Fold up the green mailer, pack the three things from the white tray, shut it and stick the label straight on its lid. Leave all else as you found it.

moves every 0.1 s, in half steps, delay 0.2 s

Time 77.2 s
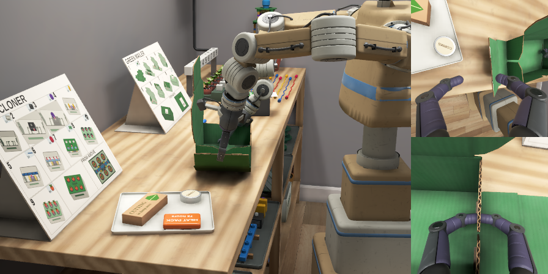C516 R509644723439579505508500600000t500491629i500505630e555554764 L509616618483591538515465592058t500538637i500463637e566536564

L504556502501502502500
L506524530504502502500
L508490555505502504500
L508470569
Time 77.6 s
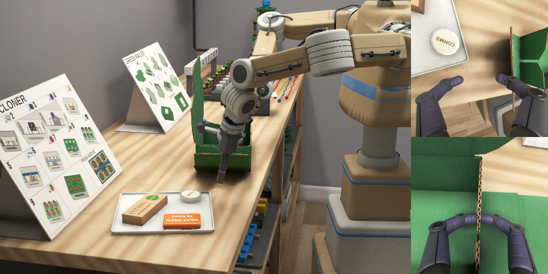C516 R509644723439579505508500600000t500491629i500506630e555554764 L509630617484591538515464592057t500537637i500463637e565543564

L511462573501500502500t500502500
L506460573503500505500
L502462571504500509500
L500470582502500511500
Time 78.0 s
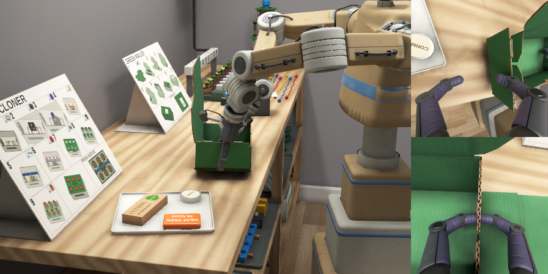C516 R509644723439579505508500600000t500491629i500505630e555554764 L510624631482589541517461591058t500537637i500463637e562542568

L501478601501502512500i500500501e467490554
L504496601501502512500e465498565
L504510594502500511500
L500524578499498513500t500501501
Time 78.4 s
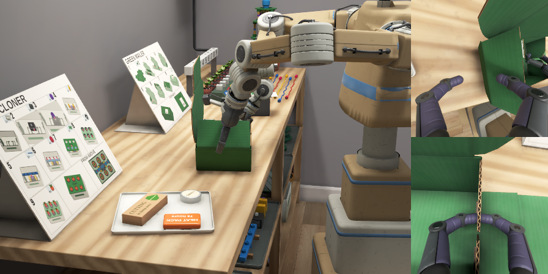C516 R509644723439579505508500600000t500491629i500505630e555555764 L509619650475587543521461590059t500538637i500463637e557540576

L498532562495496513500
Ri500475479 L498538543487494513500
L494540523480492513500t500500499i500503496
L492540510475488512500t500498499i500503499
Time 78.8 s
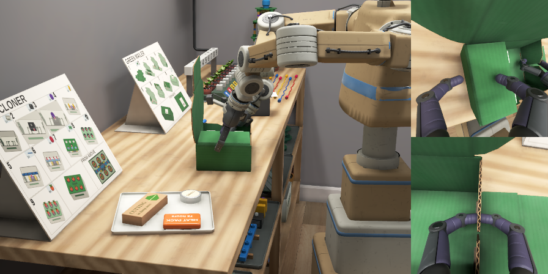C516 R509644723439579505508500600000t500491629i500505630e555554763 L508625666467585540522465591058t500537637i500463638e551544589

L491538504471484515500t500493499i500508499
L488534501474486515500t500495500i500505501
L489530498482490512500t500496499i500504500
L488526496486492507500i500502499
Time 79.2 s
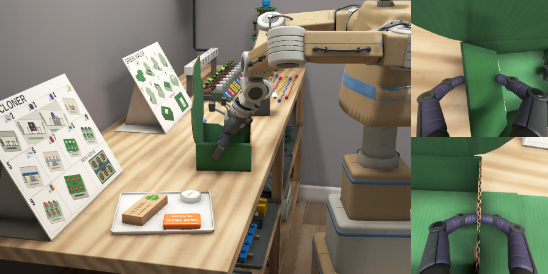C516 R509644723439579505508500600000t500491629i500505630e555554763 L505634668456587520516485598051t500534636i500468636e548546604

L489522495486492505500t500498499i500503499
L492514496489494502500t500498499i500503498
L491506494494496502500t500497498i500503498
L493502493496498501500t500499498i500501498
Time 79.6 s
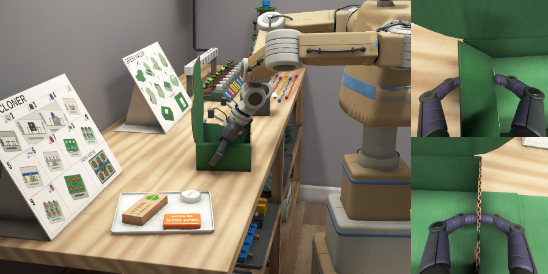C516 R509644723439579505508500600000t500491629i500505630e555554763 L503640666451587508510497599045t500532635i500471636e547550615

L496500493496498501500t500498498
L498500494498498504500t500497498i500501498
L500500493500498507500t500496498i500503498
L502500492500500507500t500491495i500508494
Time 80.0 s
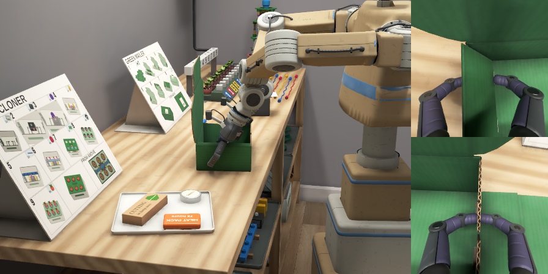C516 R509644723439579505508500600000t500491629i500505630e555554763 L501641665450587505509500600043t500532633i500472633e547551617

L503500493500500507500i500508495
L501502494498500508500t500489496i500509496
L502502496494500509500t500492498i500507498
Lt500492498i500506498
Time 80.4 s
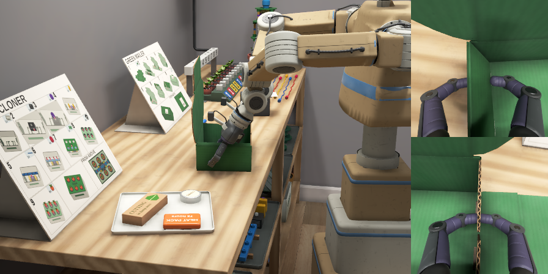C516 R509644723439579504508500600000t500491629i500505630e555554764 L501641664445584504508500600029t500525629i500480628e547551617

Lt500492498i500506498
Lt500492497i500508497
Lt500491497i500509497
Lt500490496i500511496
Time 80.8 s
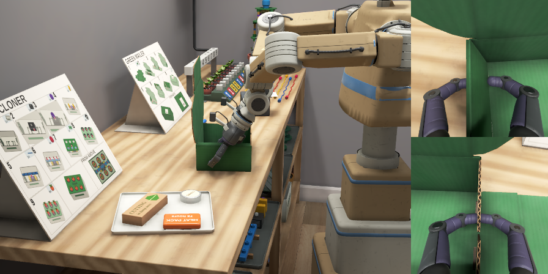C516 R509644723439579504507500600000t500491629i500505630e555554763 L501642664443582502508503600021t500521629i500483627e547552618

Lt500489496i500512496
L502498499498500501500t500489495i500513495
L502496499496500501500t500490495i500511496
L501496502494500502500t500493497i500508498
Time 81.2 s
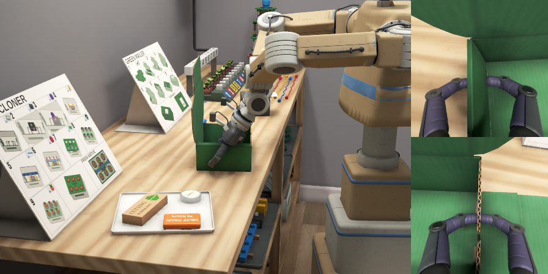C516 R509644723439579504507500600000t500491629i500505630e555554763 L501642664443582502508503600017t500518630i500485628e547552618

Lt500494496i500506498
L503498501t500495497i500505498
Lt500496497i500505498
Li500504499
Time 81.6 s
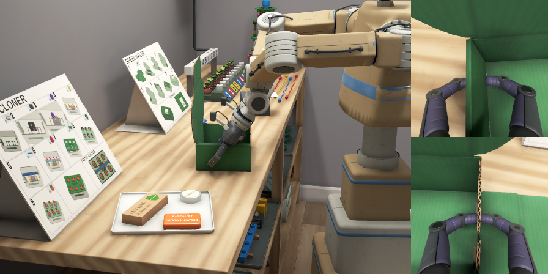C516 R509644723439579505508500600000t500491629i500505630e555554763 L500642664442582499508506599017t500518630i500485629e548552620

Lt500497498
Li500503499
hold
L503500498
hold
Li500504499
Lt500496498i500505498
Lt500494497i500507497
L504502499i500508496
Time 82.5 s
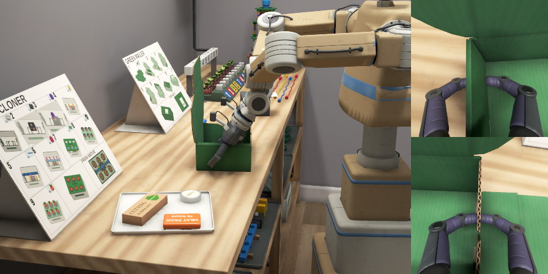C516 R509644723439579505508500600000t500491629i500505630e555554763 L501642664442582500508506599017t500518630i500485629e548552620

L504506499t500493496i500509496
L504506499t500489493i500515492
Lt500487492i500519489
Lt500487492
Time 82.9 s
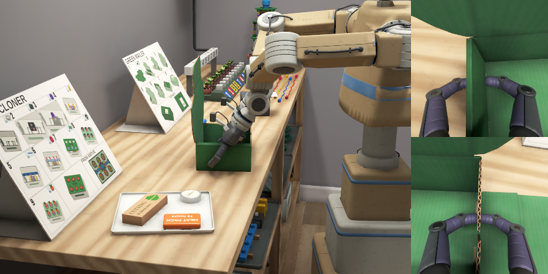C516 R509644723439579505508500600000t500491629i500505630e555554763 L500642663442581499508506599015t500517629i500486628e548553620

Lt500486492i500520489
hold
L506504501500502500500i500520489
hold
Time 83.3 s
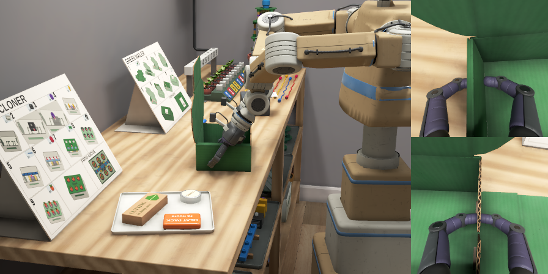C516 R509644723439579505508500600000t500491629i500505630e555554763 L500642663442582499508507599011t500514629i500487627e548553620

hold
hold
Lt500487490i500522487
Lt500486490
hold
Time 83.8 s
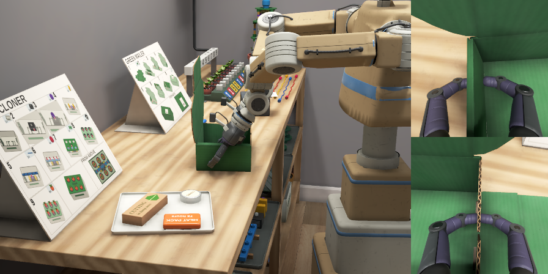C516 R509644723439579505508500600000t500491629i500505630e555554763 L500642663442582498508507599010t500513629i500487627e548553621

hold
hold
L504502502
hold
hold
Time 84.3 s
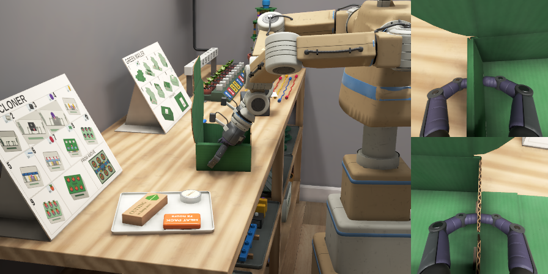C516 R509644723439579505508500600000t500491629i500505630e555554763 L500642663443582498508508599009t500513629i500487627e548553621

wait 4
Lt500493495i500512494
L504504502t500501500i500501500
L504506502t500502500i500499500
Lt500497499i500501501
Rt500515490i500475478 Lt500490495i500512496
Lt500484491i500521489
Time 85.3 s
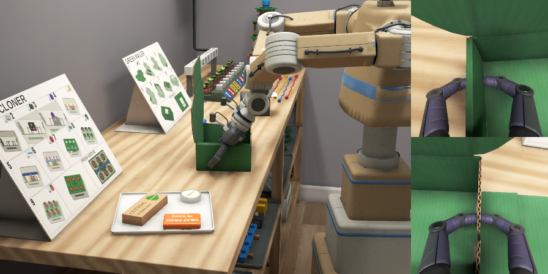C516 R509644723439579505508500600000t500491629i500505630e555554763 L500642663442582498508507599012t500514630i500486628e548553621

Lt500484490i500524485
hold
Li500524485
Lt500488491
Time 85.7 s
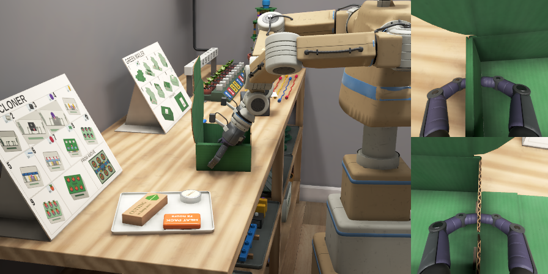C516 R509644723439579505508500600000t500491629i500505630e555554763 L500643663443582498508508599005t500509629i500487628e548553621

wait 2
L503506501502504503500
L502512499503504505500
L503518498
L502524496502502503500t500491494i500519489
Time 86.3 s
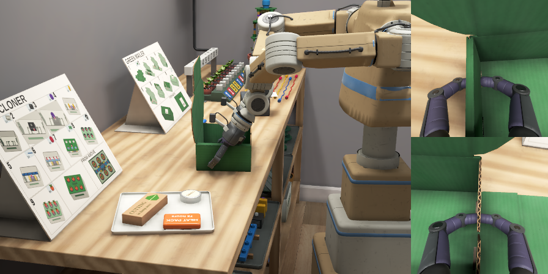C516 R509644723439579504508500600000t500491629i500505630e555554763 L501643663443582498507508599005t500508629i500487628e548553621

L502526496t500497498i500507497
Lt500501501i500500501
Lt500503501i500497501
Lt500504501
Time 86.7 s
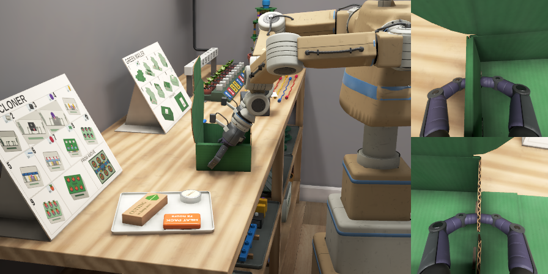C516 R509644723439579504508500600000t500491630i500505630e555555763 L500643663442582497506508599005t500508628i500487628e548554622

Lt500503500
hold
L500518493
L500520493
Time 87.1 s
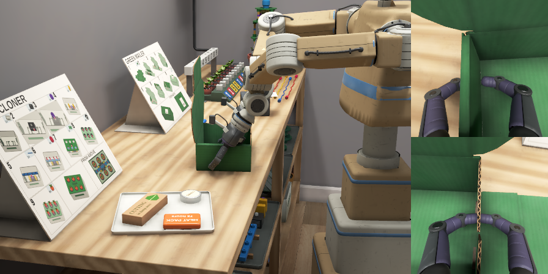C516 R509644723439579504507500600000t500491629i500505630e555555763 L501644664444583497507508599012t500512629i500483629e548554622

hold
Li500501499
L500518493504504509500
hold
Li500502499
L500512493
L500504493503504508500
L498498494504504507500
L499494496504504507500
hold
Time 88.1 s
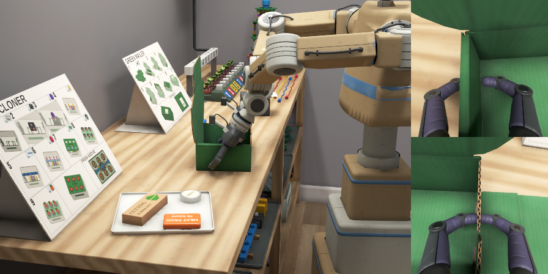C516 R509644723439579504507500600000t500491629i500505630e555554763 L501644664444583497507509599013t500512629i500483629e548554622

hold
Li500502499
L501498494t500498499
Li500503500
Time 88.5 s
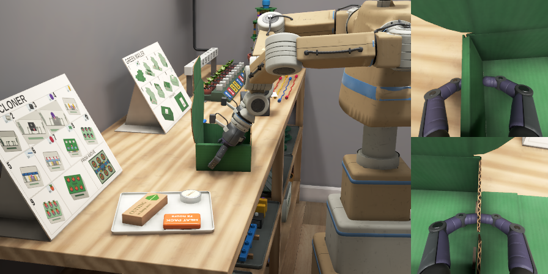C516 R509644723439579504507500600000t500491629i500505630e555554763 L501643664443582498508508599013t500513629i500483629e548553621

L501498494t500492496i500512495
L501496494t500487492i500520489
Lt500486491i500522486
Lt500488493i500523486
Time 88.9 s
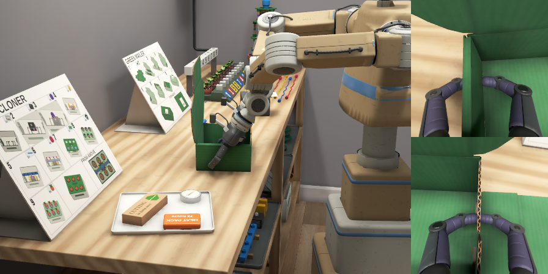C516 R509644723439579504507500600000t500491629i500505630e555554763 L501643663443582498508508599008t500510628i500486629e548553621

Li500523485
Lt500488492
Li500523484
Li500524483
L501500497t500489493i500522485
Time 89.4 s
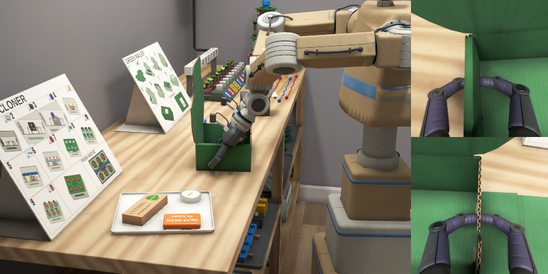C516 R509644723439579504507500600000t500491629i500505630e555554763 L501643663443582498508508599005t500508628i500486629e548553621

L501508494t500491495i500519488
L500516493503504505500t500492496i500517489
L500524490t500493497i500516491
L500530490t500493496i500514492
L500530490502504503500t500494496i500514493
L502530489t500494497i500513494
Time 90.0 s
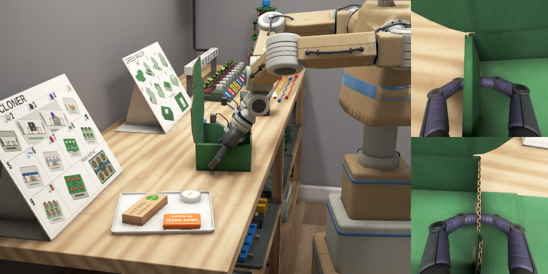C516 R509644723439579504507500600000t500491630i500505630e555554763 L501643663442581498507508599005t500507628i500486629e548554621

hold
Lt500495498i500512495
hold
hold
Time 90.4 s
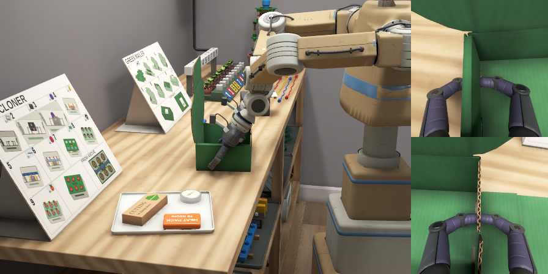C516 R509644723439579504507500600000t500491630i500505630e555555763 L501644663443582497507509599005t500508627i500486629e548554622

L500528490t500497499i500506498
Lt500500499i500501500
Lt500502500i500499500
hold
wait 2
